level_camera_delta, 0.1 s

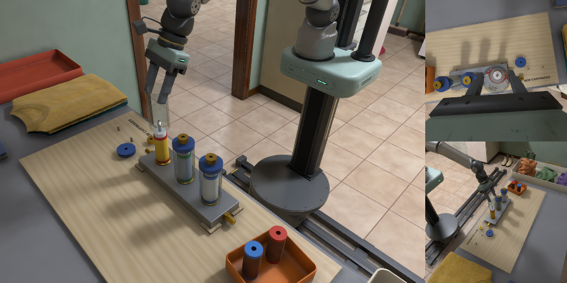R -135 424 713, -33 91 -26, -63 0 78, 54. Base. Camera 688, 1 63 78, 100 -1 0

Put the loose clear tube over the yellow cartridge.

R499533500500500500494 B500500500
